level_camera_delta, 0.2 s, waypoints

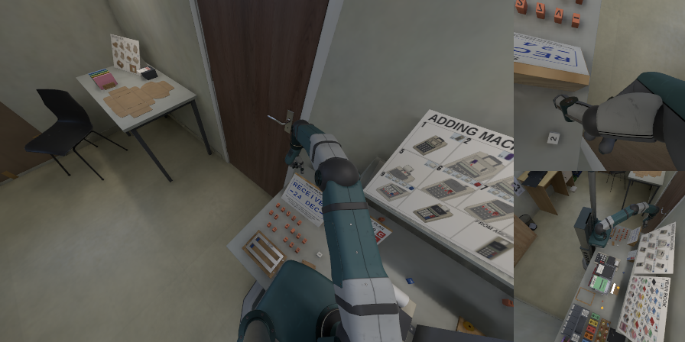R 222 712 557, 59 80 12, -77 60 -21, 0, tips 68 48 110, 20 47 121, 5 37 105. Base. Camera 850, 0 81 59, 100 0 0

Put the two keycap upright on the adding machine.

R506569536504473500500t500500500i500500500m500500500 B500500500
